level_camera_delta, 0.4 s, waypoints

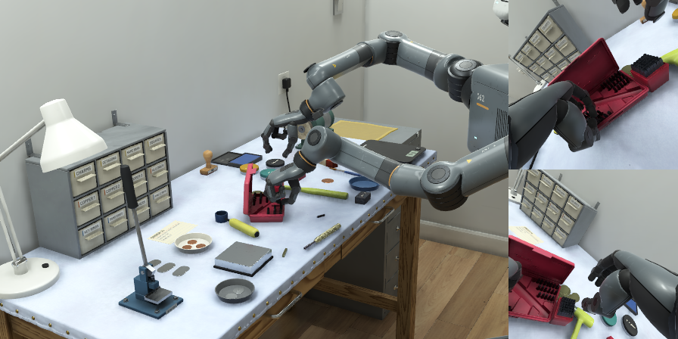R 43 617 1824, -25 97 0, -92 -24 31, 34, tips 17 22 123, 26 72 124, 6 72 125, -13 40 67. L 42 724 1673, -6 100 1, 99 6 -11, 0, tips 17 -37 107, 25 -53 108, 6 -45 64, -14 -42 57. Camera 760, -1 35 94, 100 4 0

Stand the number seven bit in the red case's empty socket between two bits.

R500500499500501500501t500500500i500500500m500500500r500500500 L499502500500500500500t501496498i500504498m500501501r500500500
